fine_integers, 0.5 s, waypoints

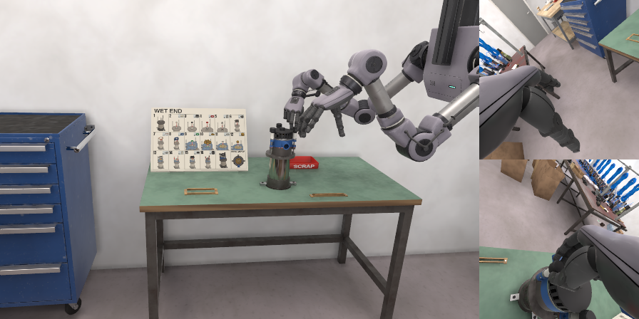R 528 -324 289, 0 0 -100, 45 89 0, 21, tips 16 29 124, 22 65 125, 5 65 125, -11 40 65, -27 38 59. L 590 285 413, 0 0 -100, -100 0 0, 96, tips 15 12 123, 26 -105 124, 5 -106 125, -16 -106 122, -40 -102 103. Base. Camera 900 1314 653, -7 -95 -30, -100 6 4
52803,-32449,28895,7294,30533,-52,2082,1576,2929,12428,2210,6536,12527,500,6487,12506,-1132,4007,6533,-2714,3801,5901,59032,28498,41259,-22207,22212,-5,9600,1504,1201,12308,2592,-10546,12442,500,-10622,12529,-1612,-10634,12168,-3973,-10203,10318,0,0,0

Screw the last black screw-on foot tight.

52815,-32250,28895,19573,24513,-82,582,1569,3896,12197,2208,6318,12447,500,6179,12369,-1139,4010,5923,-2719,3802,5442,58945,28477,41192,-22213,22220,2,9600,1502,1195,12310,2592,-10541,12444,500,-10617,12530,-1612,-10633,12169,-3972,-10201,10319,-3,-2,1
